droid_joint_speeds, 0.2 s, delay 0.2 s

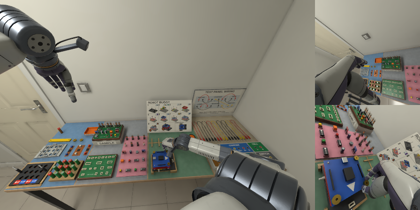R joints -19 53 -8 113 32 -45 23, 418 -361 92, 0 0 -100, 99 11 0, 6, tips 14 31 125, 16 60 126, 6 44 74, -10 40 66, -21 39 60. L joints 107 12 -74 78 68 -96 61, 614 -8 589, 0 0 -100, -100 0 0, 96, tips 15 12 123, 21 -106 124, 4 -106 125, -13 -107 122, -28 -104 102. Torso joints 858. Base. Camera 121 -54 787, 65 -50 -57, -61 -80 0

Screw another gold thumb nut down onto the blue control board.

[0.41, -1.08, 0.06, -0.06, -1.47, -1.30, 1.20, 1.00, -0.001, -0.006, 0.001, 0.006, -0.002, -0.002, 0.000, 0.001, -0.011, 0.000, 0.000, -0.009, 0.000, 0.000, -0.009, 0.01, 0.00, 0.00, 0.03, 0.00, -0.02, 0.03, 0.00, 0.000, 0.000, 0.000, 0.000, 0.000, 0.000, 0.000, 0.000, 0.000, 0.000, 0.000, 0.000, 0.000, 0.000, 0.000, 0.000, 0.000, 0.000, 0.00]
